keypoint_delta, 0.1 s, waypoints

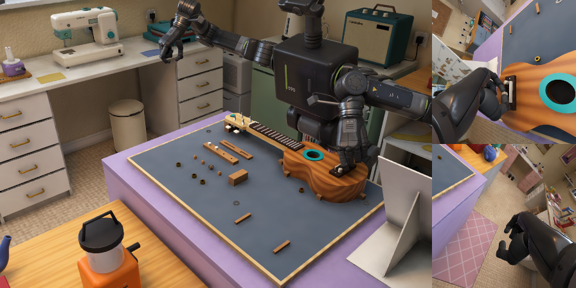R -177 505 1491, 0 100 0, -76 0 -65, 10, tips 18 29 107, 18 65 107, 6 44 74, -10 40 66, -22 39 59. L 357 600 886, 23 97 -5, 34 -3 94, 0, tips 17 -35 106, 19 -56 108, 6 -45 63, -11 -43 56, -22 -42 51. Base. Camera 686, 0 51 86, 100 1 0

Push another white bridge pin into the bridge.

R500499500503501502496501497t500500500i500500500m500500500r500500500l500500499 L500508499502500506499501497t503486493i503515491m500500500r500500500l501501501 B500500500
